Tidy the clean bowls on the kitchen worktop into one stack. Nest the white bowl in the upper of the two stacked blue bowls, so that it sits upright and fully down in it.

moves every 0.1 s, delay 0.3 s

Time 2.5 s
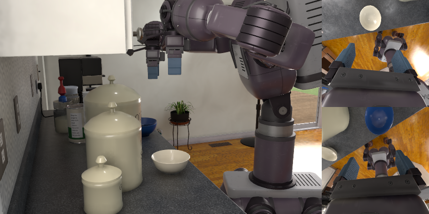C513 R490545585500600501506499600094e506508669 L509531500500600499505501600094e554501428

hold
R502503496500501500500
R506508489499502500500
R513516477498505501500
R519523465496509502491
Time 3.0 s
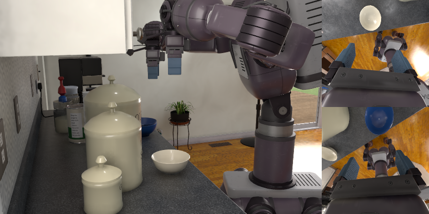C513 R490545585500600501506499600094e506508669 L509531500500600499505501600094e554501428

R523528456495512503500
R524529452494515503488
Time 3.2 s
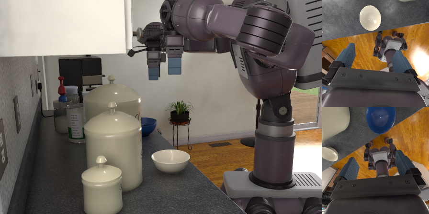C513 R492547582500600500508500600094e506509668 L509531500500600499505501600094e554501428

R523529451493517503500
R522528451492518504485
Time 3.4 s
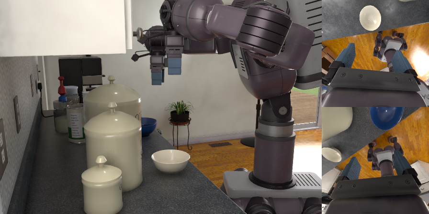C513 R496552574499600497515503599085e504512664 L509531500500600499505501600094e554501428

R520528451492519504500
R519526451492519504486
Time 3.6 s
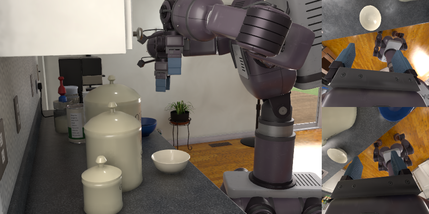C513 R501558565496600494525507596073e502516656 L509531500500600499505501600094e554501428

R518526450492519504500
R517525448492518504489
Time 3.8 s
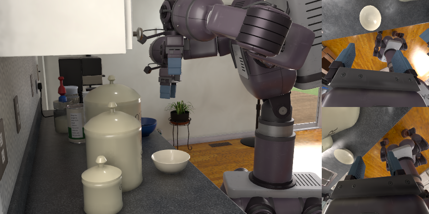C513 R505564555492599489537513592058e501521648 L509531500500600499505501600094e554501428

R516525447493518504500
R514525446493517503496
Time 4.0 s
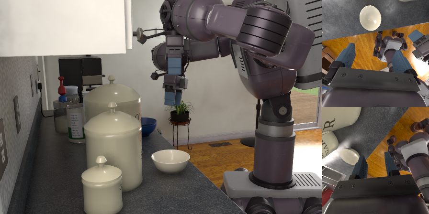C513 R509569545488598485548519585045e501526640 L509531500500600499505501600094e554501428

R512525446493515503500
R510526447494513503500
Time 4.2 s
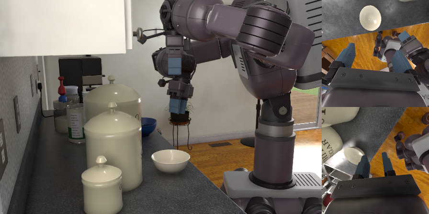C513 R513574535483597482558525578034e502530630 L509531500500600499505501600094e554501428

R507525452496509502500
R504524460
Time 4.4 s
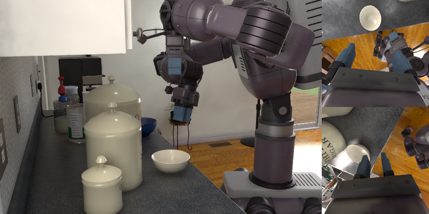C513 R516580524479596480566529569030e504534620 L509531500500600499505501600094e554501428

R500520472499501501500e514511474
R497516483e510509485
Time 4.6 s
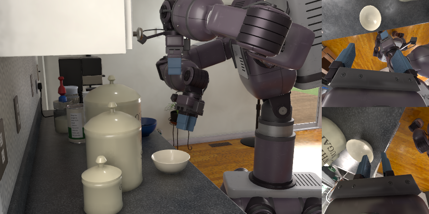C513 R518585514475594478571533562030e507538610 L509531500500600499505501600094e554501428

R497510492
R498504498500500500500
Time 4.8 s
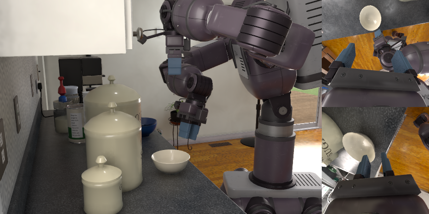C513 R519589506474594478572534561030e511541602 L509531500500600499505501600094e554501428

R499501500
hold
